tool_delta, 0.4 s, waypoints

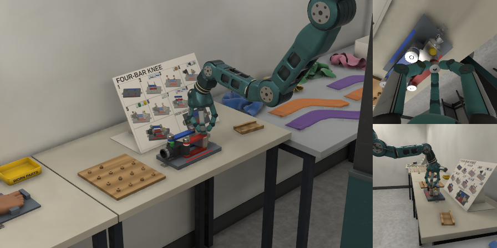R 56 954 1990, 10 99 -7, 84 -12 -53, 20, tips 0 -19 151, 16 9 151, -15 9 152. Base. Camera 1052, 0 42 91, 100 1 0

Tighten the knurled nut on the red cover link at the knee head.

R500500499500501497503t500498500i501500500m499500500 B500500500
